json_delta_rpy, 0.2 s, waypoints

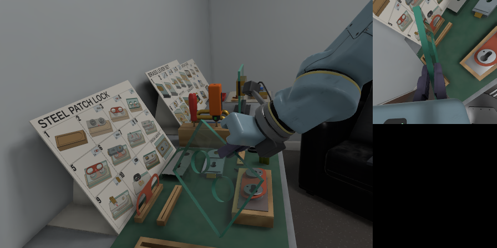R 538 -19 185, 74 19 -65, -10 -92 -39, 9. Base. Camera 277 336 403, 68 -65 -34, -71 -70 -8

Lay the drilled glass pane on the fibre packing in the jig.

{"arm": {"position": {"x": -1.9, "y": -27.0, "z": -8.0}, "rotation": {"roll": 8.6, "pitch": -3.8, "yaw": -7.8}, "grip": 0.00}, "base": {"forward": 0.1, "left": 0.0, "turn_left": 0.0}}
